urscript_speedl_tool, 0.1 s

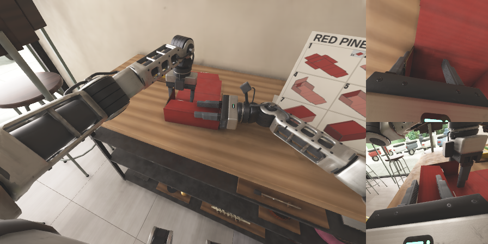R 56 323 364, -96 11 24, 24 -5 97, 42. L -7 378 479, -2 100 -4, 98 1 -20, 73. Base. Head 11 47. Camera 1253, 0 73 69, 100 0 0

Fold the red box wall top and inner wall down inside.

speedl(in_tool([-0.036, 0.002, 0.004, 0.04, -0.49, 0.14]), a=5) # right
rq_move(171) # right
speedl(in_tool([0.000, 0.000, 0.000, 0.00, 0.00, 0.00]), a=5) # left
rq_move(82) # left
set_base([0.000, 0.000, 0.00])
set_head([0.00, 0.00])
